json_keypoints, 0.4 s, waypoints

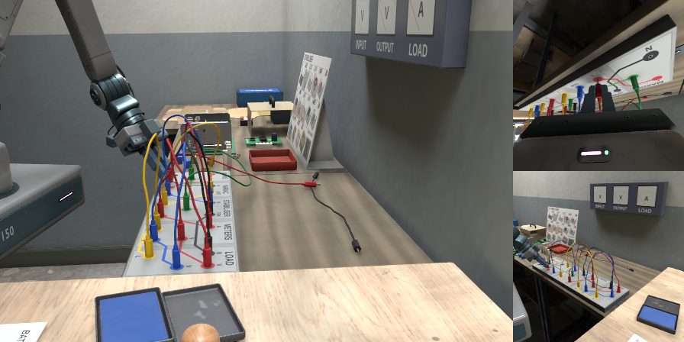R 347 247 57, 60 -23 -77, 37 93 1, 11. Base. Camera 695 -800 354, -13 96 -26, 99 14 -1
{"arm": {"points": [274.8, 273.7, 148.9, 341.1, 232.3, 56.5, 352.4, 260.9, 57.0]}, "base": [0.0, 0.0, 0.000]}

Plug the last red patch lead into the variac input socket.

{"arm": {"points": [274.8, 273.7, 138.8, 341.7, 234.1, 46.5, 351.7, 259.4, 46.8]}}
